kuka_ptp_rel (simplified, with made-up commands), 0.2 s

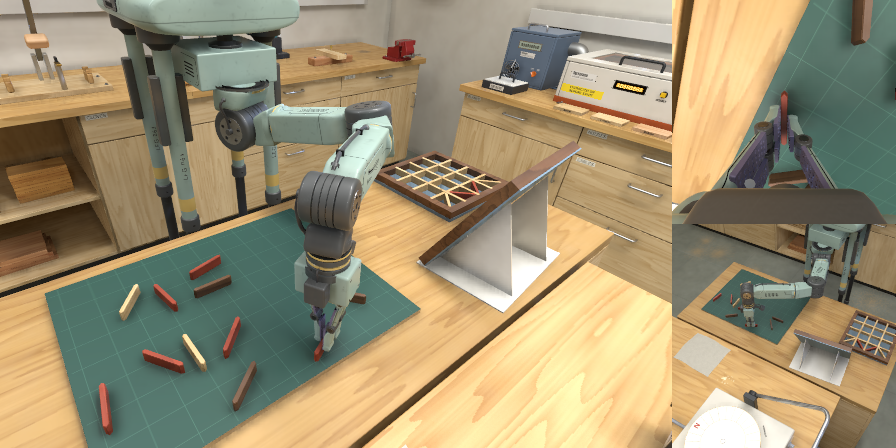R joints -25 102 89 80 -102 -93 6, 792 -159 43, 0 1 -100, -88 -48 0, 7. Torso joints 618. Base. Camera 1146 -441 548, -65 53 -55, 61 79 4

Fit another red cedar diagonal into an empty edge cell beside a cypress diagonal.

PTP_REL {A1 -0.30, A2 1.85, A3 -0.07, A4 -0.22, A5 -1.79, A6 -0.41, A7 0.40}
GRIP(0.0)
SET_torso({t1 -0.9})
